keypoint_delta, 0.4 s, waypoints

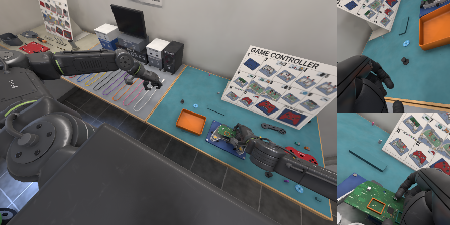R 302 517 191, -16 97 20, 48 -10 87, 23, tips 14 15 91, 13 63 92, 5 38 54, -8 35 48, -18 35 43. L -80 442 408, 0 100 0, -98 0 -19, 12, tips 14 -22 90, 14 -57 92, 6 -37 63, -9 -34 56, -18 -33 50. Base. Head 29 59. Camera 565, 0 86 52, 100 0 0

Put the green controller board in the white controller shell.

R507506495491492523477495497t500504499i500495499m500500500r500499501l500500500 L500500500496500499505500500t500501500i500500500m500500500r500500500l500500500 B500500500
